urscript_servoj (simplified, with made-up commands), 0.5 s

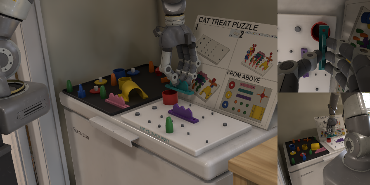R joints 29 27 -14 103 -8 60 -41, 470 -347 113, 0 0 -100, 93 -37 0, 3, tips 0 -14 176, 30 11 179, 0 12 178, -30 12 178. Torso joints 743. Base. Camera -756 -1031 591, 77 53 -35, 54 -84 -9
servoj([0.5069, 0.4720, -0.2444, 1.7951, -0.1389, 1.0421, -0.7104])
rq_move(251)
set_thumb([0.000, -0.014, 0.176])
set_index([0.030, 0.011, 0.179])
set_middle([0.000, 0.012, 0.178])
set_ring([-0.030, 0.012, 0.178])
set_torso([0.743])
set_base([0.000, 0.000, 0.0000])

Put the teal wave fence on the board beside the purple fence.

servoj([0.6572, 0.5373, -0.2544, 1.7770, -0.0972, 0.9893, -0.8665])
rq_move(255)
set_thumb([0.000, -0.009, 0.175])
set_index([0.030, 0.008, 0.178])
set_middle([0.000, 0.011, 0.177])
set_ring([-0.030, 0.009, 0.178])
set_base([0.000, 0.000, -0.0001])
